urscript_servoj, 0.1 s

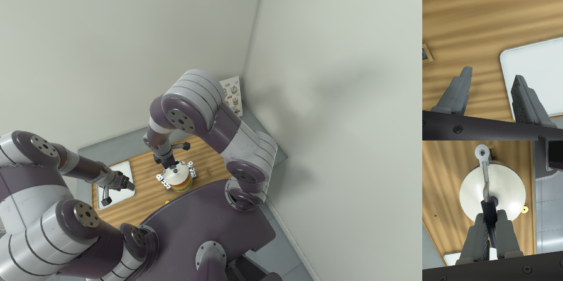R joints -38 12 27 111 0 30 -50, 316 13 268, 0 0 -100, -100 3 0, 15. L joints 14 20 43 105 0 12 -39, 354 263 160, 0 0 -100, 42 91 0, 55. Torso joints 827. Base. Camera 3 -30 889, 47 -24 -85, -45 -89 0
servoj([-0.6672, 0.2070, 0.4679, 1.9399, 0.0027, 0.5274, -0.8723]) # right
rq_move(215) # right
servoj([0.2458, 0.3407, 0.7568, 1.8286, -0.0018, 0.2135, -0.6812]) # left
rq_move(107) # left
set_torso([0.827])
set_base([0.000, 0.000, 0.0000])

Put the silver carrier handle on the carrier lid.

servoj([-0.6770, 0.2118, 0.4770, 1.9428, -0.0206, 0.5057, -0.8423]) # right
rq_move(234) # right
set_base([0.000, 0.000, 0.0005])
